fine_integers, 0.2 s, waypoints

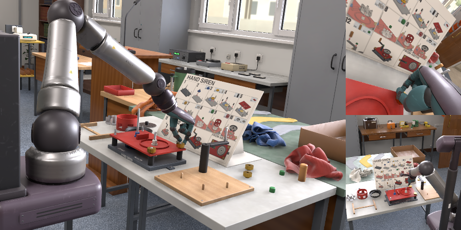R 577 146 66, 3 0 -100, 96 -28 2, 0, tips 26 50 118, 15 62 125, 6 45 61, -10 43 54, -22 42 49. Base. Camera -333 -917 489, 61 75 -23, 78 -62 8
57741,14584,6642,24987,18825,368,0,2579,4996,11752,1528,6238,12508,632,4530,6084,-1015,4313,5434,-2245,4211,4940,0,0,0

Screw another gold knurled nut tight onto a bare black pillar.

56932,14201,6042,23081,21244,-2,3797,660,360,12386,1426,7208,12504,634,4308,7391,-1009,4060,6512,-2181,3970,5769,31,-5,-3
